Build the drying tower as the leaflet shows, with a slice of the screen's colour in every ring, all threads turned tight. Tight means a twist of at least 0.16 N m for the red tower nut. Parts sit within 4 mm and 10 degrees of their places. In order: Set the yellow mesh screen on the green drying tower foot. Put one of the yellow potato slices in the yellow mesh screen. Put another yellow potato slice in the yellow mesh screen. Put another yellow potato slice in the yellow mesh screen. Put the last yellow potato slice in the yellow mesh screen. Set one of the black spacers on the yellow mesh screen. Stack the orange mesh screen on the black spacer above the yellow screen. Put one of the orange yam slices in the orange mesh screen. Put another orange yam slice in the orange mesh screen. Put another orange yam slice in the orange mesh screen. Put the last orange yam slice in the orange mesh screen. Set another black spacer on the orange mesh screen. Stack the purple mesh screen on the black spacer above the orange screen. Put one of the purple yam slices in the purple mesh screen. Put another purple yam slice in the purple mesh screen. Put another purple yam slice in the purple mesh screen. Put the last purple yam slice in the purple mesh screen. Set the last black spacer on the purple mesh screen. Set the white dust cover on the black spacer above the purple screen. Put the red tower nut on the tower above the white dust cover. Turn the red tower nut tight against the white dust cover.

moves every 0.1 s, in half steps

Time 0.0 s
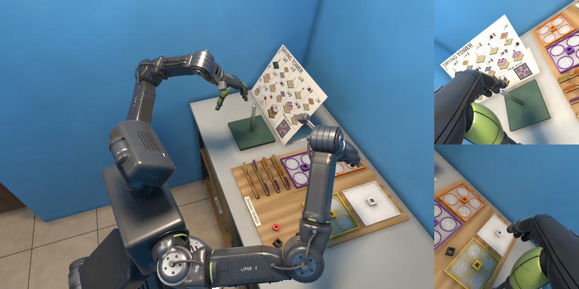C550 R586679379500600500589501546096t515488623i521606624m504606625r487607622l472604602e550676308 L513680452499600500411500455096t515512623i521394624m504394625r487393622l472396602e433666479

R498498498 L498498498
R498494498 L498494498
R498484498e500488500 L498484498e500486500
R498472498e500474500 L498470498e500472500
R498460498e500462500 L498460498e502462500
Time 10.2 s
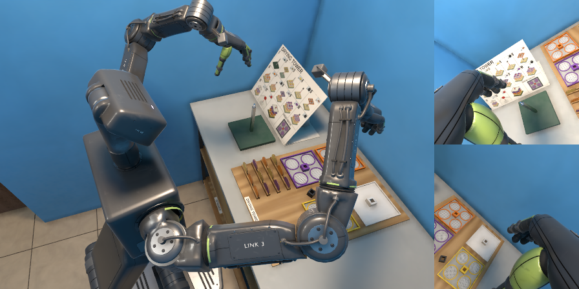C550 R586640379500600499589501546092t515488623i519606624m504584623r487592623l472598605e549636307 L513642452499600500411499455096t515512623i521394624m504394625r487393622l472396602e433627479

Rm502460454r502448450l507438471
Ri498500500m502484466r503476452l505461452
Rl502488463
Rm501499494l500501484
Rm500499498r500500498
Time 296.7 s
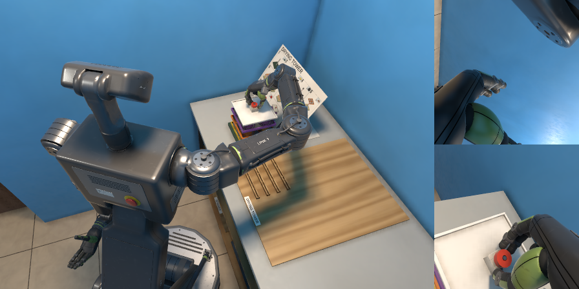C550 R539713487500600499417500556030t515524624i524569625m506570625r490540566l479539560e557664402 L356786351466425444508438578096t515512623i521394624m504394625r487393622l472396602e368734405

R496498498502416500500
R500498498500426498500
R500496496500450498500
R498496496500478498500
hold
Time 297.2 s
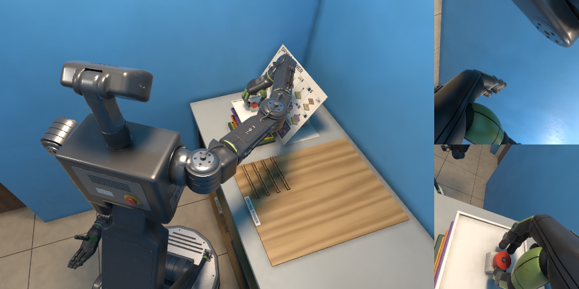C550 R538713487499600501400499505030t515524624i524569625m506570625r490540566l479539560e543663418 L356787351466425444508438578096t515512623i521394624m504394625r487393622l472396602e368734405

hold
hold
hold
Rt500504500i500496500m500495500
R498496498500504500500
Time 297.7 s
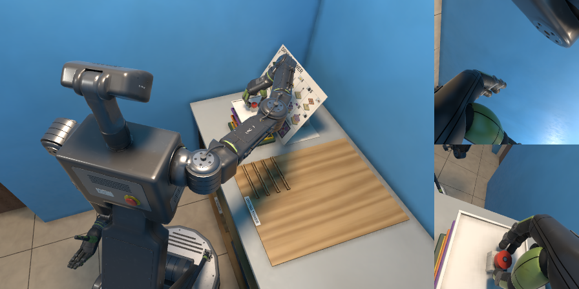C550 R539713487500600500400500505030t515525624i524569625m506569625r490540566l479539560e543663418 L356786351466425444508438578096t515512623i521394624m504394625r487393622l472396602e368734405

R498496498500506500500i500496500m500495500
R500498498500506500500t500498500i500496500m500495500
R500498498500506500500i500496500m500495500
R500498498500514500500t500501500i499500500m500499499
R500500498500540498500t500506499i499498499m500498498r500500499l500500499
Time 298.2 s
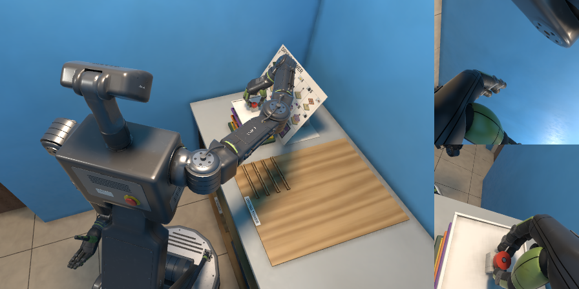C550 R538713487500600500401500511023t515525624i524564626m506563626r490540566l479539560e545664416 L356787351466425444508438578096t515512623i521394624m504394625r487393622l472396602e368734405

R502500498500568498500t501512498i499496499m500496498r500500497l500500497e565506425
R500496496500584500500t502513497i500495498m500494498l501500497
R500498498502592502500t502511497i500494498r500500497
R498498498502594502500i499493498m500492497r500500497l501501497e545488428
R498496498502588500500
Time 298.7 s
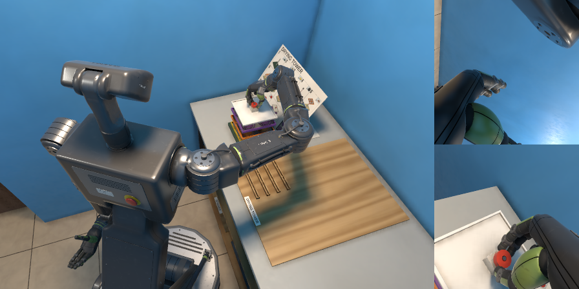C550 R539713487500600499436501577020t515529624i524564625m506564625r490540562l479539556e560664396 L356786351466425444508438578096t515512623i521394624m504394625r487393622l472396602e369734405

R498498500500582500500r500500497l500500498
R498498500500580500500t502511498r500500497l500500498
R498498498500578500500
R498498498502576500500
R498498498500582498500m499494498r500501498l500501499
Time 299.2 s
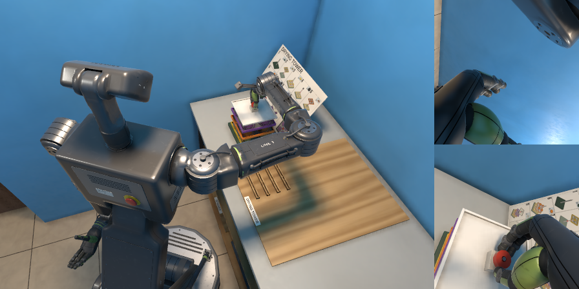C550 R539713487500600500503500600020t515528624i524563625m507563625r490540558l479540553e563659390 L356786351466425444508438578096t515512623i521394624m504394625r487393622l472396602e369734405

R498498498500588498500
R500498498500596500500
R500498498500602500500r499501499l500501499e466496561
R500498500500606498500
R500498498500606498500
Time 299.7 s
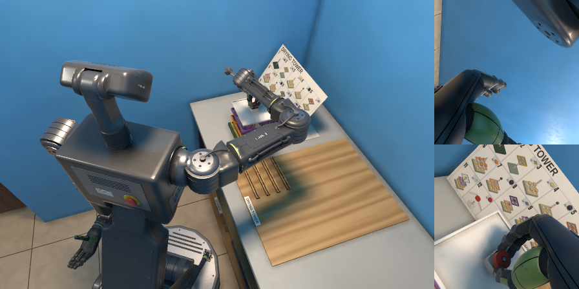C550 R539713487499600500580501560020t515528624i524563625m506562625r490541556l478541551e556659404 L356787351466425444508438578096t515512623i521394624m504394625r487393622l472396602e369734404

R500498498500606498500m500495498r500502499e441504575
R500498498500606500500
R500498498500606500500e430496570
R500500496500606500500e420476565
R500498496500582498500e435472552
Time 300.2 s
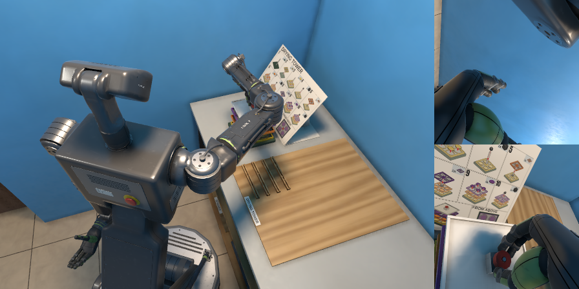C550 R539713487499600500594501467020t515528624i523563625m506562625r490543556l478541551e538657422 L356786351466425444508438578096t515512623i521394624m504394625r487393622l472396602e369734405

R500496496500542498500
hold
hold
R500498498500496500500t502510498i500496499m500497499
R502498498500494500500t500503500i500499500m500499500e500490500
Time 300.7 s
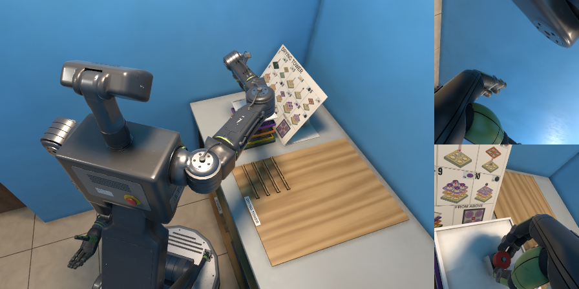C550 R538713487500600500587500451020t515528624i524563625m506562625r490543556l478541551e534656425 L356787351466425444508438578096t515512623i521394624m504394625r487393622l472396602e369734405

R502498498500492500500t500499500i500501500m500501500e502484498
R502498498500482500500t500497500i500503500m500503500e511486491
R502498498500448500500t500496500i500504500m500504500
R500500498500414502500e556474453
R500498498500398502500t500499500i500502500m500504500r500498502l500499502
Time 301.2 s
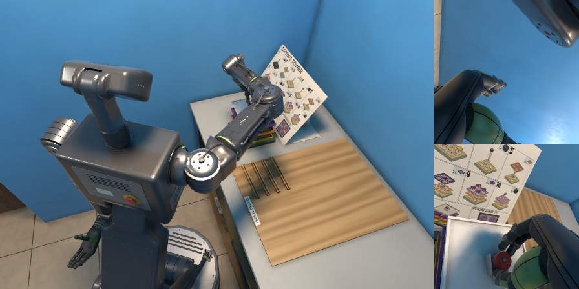C550 R539713487500600500599500487029t515523625i524567625m506566625r490543556l478541551e541651420 L356787351466425444508438578096t515512623i521394624m504394625r487393622l472396602e369734405

R500498498500394502500t500501500i500502500r500499504l501497503
R500498498500396500500r500497505l501498505
R498498500500396500500r500499506
R498498500500394502500r500500504l500500502
R498496498502396502500r500501503l500500502
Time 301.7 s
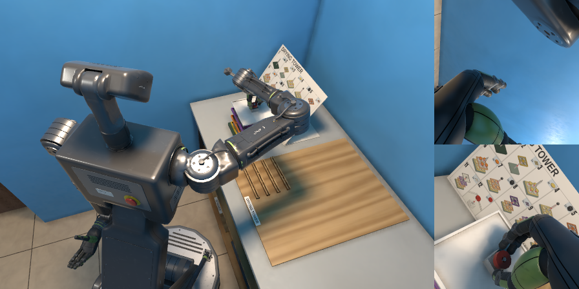C550 R539713487500600499566501575030t515524625i524569625m506569625r490540563l479539556e557650401 L356786351466425444508438578096t515512623i521394624m504394625r487393622l472396602e368734405

R498496498502406502500r500500502e531506445
R498498500502414502500r500500502l500500502
R500496502502420502500
R500498500500426500500r500500501l500500502
R500496500500428500500
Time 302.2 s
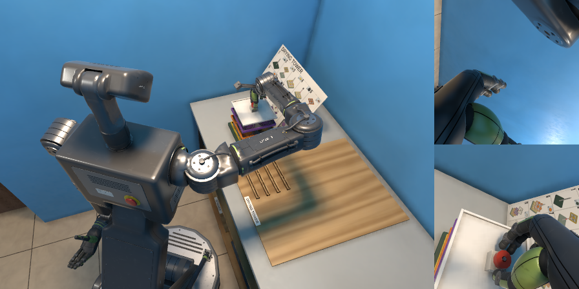C550 R539713487500600499492501600030t515524625i524569625m506569625r490541565l478539559e563653391 L356786351466425444508438578096t515512623i521394624m504394625r487393622l472396602e369734405

R498498500500428500500
R498496500502424500500e490546517
R496496498502420500500l501500500e485560531
R498500496500412500500e469556551 Le498500502
R498500496500402500500
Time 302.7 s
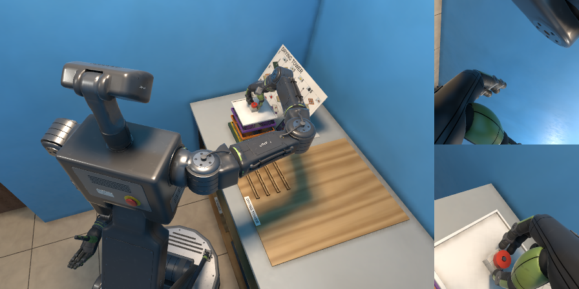C550 R539713487500600499428500570030t515524625i524569625m506569625r490541566l479539560e559665398 L356787351466425444508438578096t515512623i521394624m504394625r487393622l472396602e368735405

R496498498500406500500
R498498500500416498500
R498496498500426498500
R498494498500452498500
R498496498500480498500
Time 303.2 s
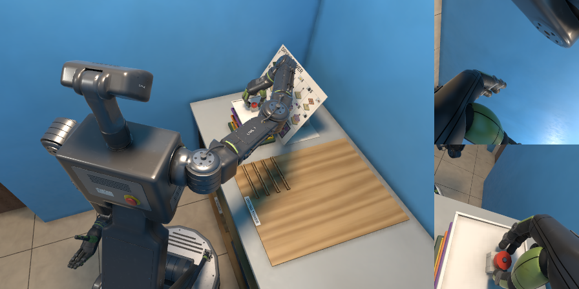C550 R538713487499600500400499507030t515524625i524569625m506569625r490541566l479539560e543664418 L356787351466425444508438578096t515512623i521394624m504394625r487393622l472396602e369734405

R502496496
hold
hold
hold
R498498500500502500500t500507500i500495500m500495500
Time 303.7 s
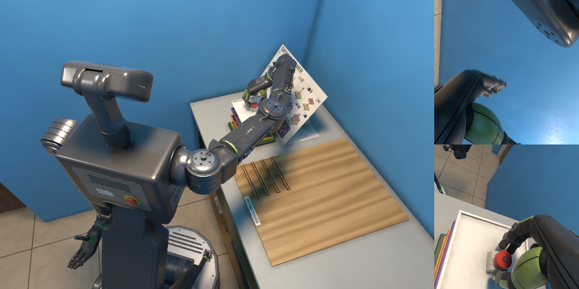C550 R539713487500600500400500505030t515524625i524569625m506569625r490541566l479539560e542664419 L356786351466425444508438578096t515512623i521394624m504394625r487393622l472396602e369734405

R498498498500504500500
R498498498500504500500t500506500i500495500m500495500
R498498498500506500500t500501499i500495500m500499500
R498498498500508500500t501503499i500499500
R500498498500514500500t501509498i499498499m500497499l500500499
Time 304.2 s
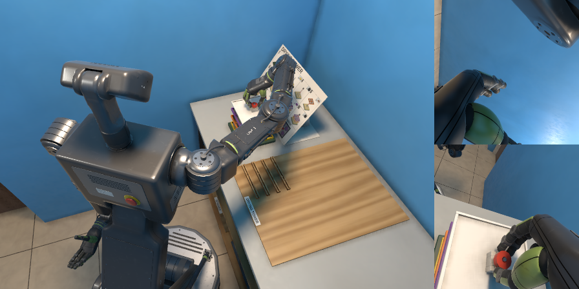C550 R538713487500600500400500510022t514527625i524563626m506565626r490541566l479539560e544665417 L356787351466425444508438578096t515512623i521394624m504394625r487393622l472396602e368734405

R500498498500540498500t502514497i499497499m500495498r500500497l500500497
R498498498500570498500t502516496i499494498m500493497l501500497e569506420
R498498498502588500500r500500497
R498498498502596500500r500500497l501501497
R498498500500594500500
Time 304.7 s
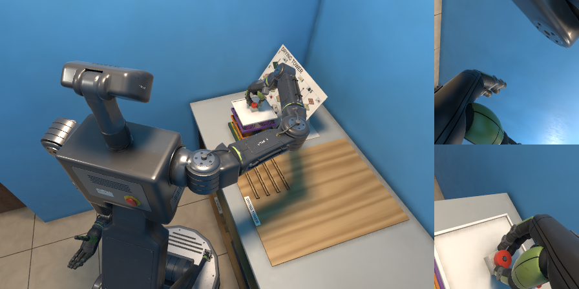C550 R539713487501600499426501567020t515530625i524564625m506565625r490540562l479539556e559666399 L356786351466425444508438578096t515512623i521394624m504394625r487393622l472396602e368734405

R498498500502588502500m500492497r500500497l500500498e529482450
R498498500502582500500r500500497l500500498
R500498500500580500500
R500498500500580500500
R500498500500580500500r499501498l500501498
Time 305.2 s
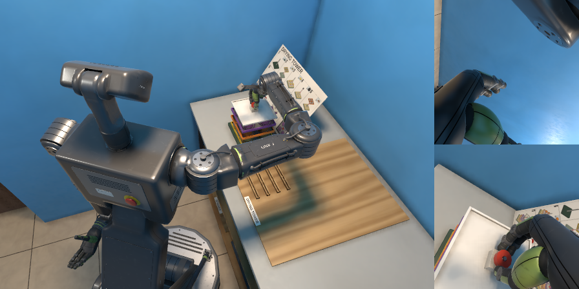C550 R539713487500600499492501600020t515530625i524564625m507565625r491540558l479540553e563661390 L356787351466425444508438578096t515512623i521394624m504394625r487393622l472396602e369734405

R500498500500586500500
R500498500500590500500
R502498500502596498500m499493498r500501499l500501499
R502498500500602498500
R502498500500606498500
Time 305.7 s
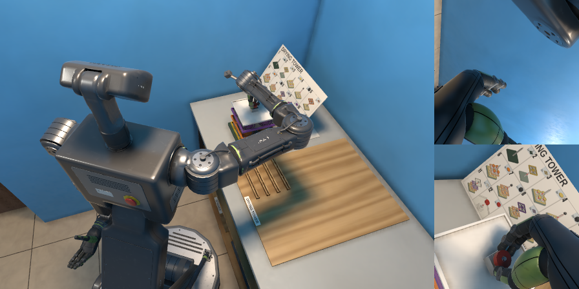C550 R539713487500600500570501572020t515530625i524564625m506565625r490542556l478541551e558661400 L356787351466425444508438578096t515512623i521394624m504394625r487393622l472396602e369734405

R502498500500606498500e445502577
R502498498500606500500
R502498498500602500500
R502498496500566500500
R502498496500526500500
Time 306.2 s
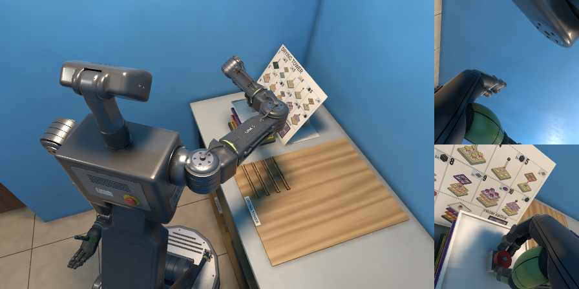C550 R538713487500600500600500494020t514529625i524563625m506565626r490542556l478541551e544663417 L356787351466425444508438578096t515512623i521394624m504394625r487393622l472396602e369734405

hold
hold
R502498496498498500500t501508498i499497499m500496499r500501500
R502498496498496500500t500501500i500499500m500499500r500501500
R502498496500492500500t500498500i500502500m500502500r500499500
